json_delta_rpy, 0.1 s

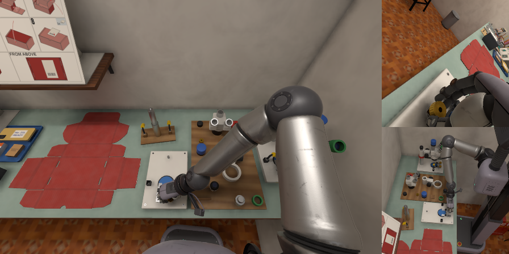R 251 93 47, 0 1 -100, -16 99 1, 19, tips 12 22 105, 20 54 105, 5 55 105, -8 36 47. Base. Camera 124 6 682, 59 5 -81, 8 -100 0

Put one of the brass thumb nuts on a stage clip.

{"arm": {"position": {"x": 0.2, "y": -0.4, "z": 0.3}, "rotation": {"roll": -0.1, "pitch": 0.0, "yaw": 9.8}, "grip": 0.33, "thumb": {"thumb_x": 0.0, "thumb_y": -1.1, "thumb_z": 0.0}, "index": {"index_x": 0.0, "index_y": 1.4, "index_z": 0.0}, "middle": {"middle_x": 0.0, "middle_y": 1.2, "middle_z": 0.1}, "ring": {"ring_x": 0.0, "ring_y": -0.5, "ring_z": 2.0}}}
